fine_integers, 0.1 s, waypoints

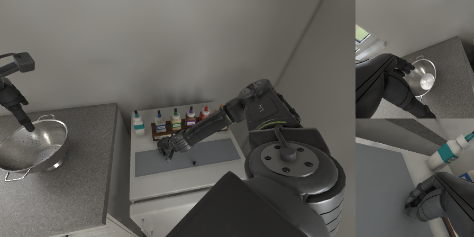R 452 -272 19, 0 0 -100, 99 15 0, 6, tips 12 29 105, 20 47 106, 6 47 106, -8 34 55, -18 32 50. L 510 31 448, 0 0 -100, -100 0 0, 81, tips 13 10 103, 18 -89 104, 3 -90 105, -11 -90 102, -24 -88 86. Base. Head -42 47. Camera 113 -54 690, 51 -45 -73, -67 -75 0
45168,-27152,1924,-20526,-23773,-29,574,1242,2882,10522,2045,4745,10574,578,4689,10641,-798,3403,5541,-1808,3237,5001,50994,3150,44752,22223,-22198,-39,8060,1266,1033,10331,1773,-8901,10426,333,-8951,10525,-1054,-9011,10210,-2366,-8786,8575,0,0,0,-7278,8194

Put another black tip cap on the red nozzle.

45168,-27152,2324,-20521,-23774,-26,0,1346,4307,10011,1923,4275,10341,462,4170,10266,-798,3403,5241,-1756,3234,4853,51019,3111,44751,22224,-22199,-18,8060,1266,1033,10331,1773,-8901,10426,333,-8951,10525,-1054,-9011,10210,-2366,-8786,8575,50,-5,5,-7263,8176
